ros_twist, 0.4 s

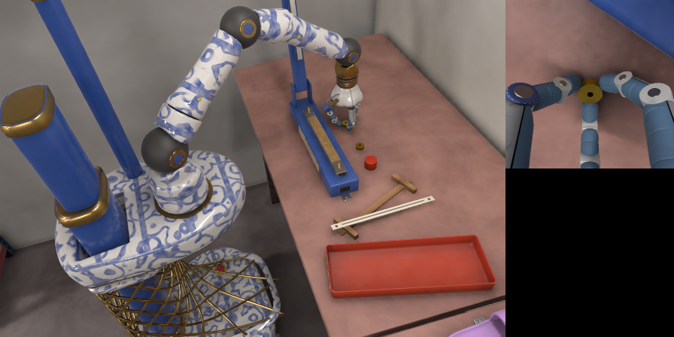R 601 129 795, 0 0 -100, 9 100 0, 22, tips 0 -19 147, 17 10 147, -17 10 147. Camera 130 -788 1662, 11 70 -71, 94 -30 -15

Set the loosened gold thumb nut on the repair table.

twist: {linear: {x: 0.000, y: 0.000, z: 0.000}, angular: {x: 0.00, y: 0.00, z: 0.00}}
gripper: {position: 0.063}
thumb: {thumb_x: 0.000, thumb_y: -0.050, thumb_z: -0.004}
index: {index_x: 0.044, index_y: 0.024, index_z: -0.004}
middle: {middle_x: -0.044, middle_y: 0.026, middle_z: -0.004}
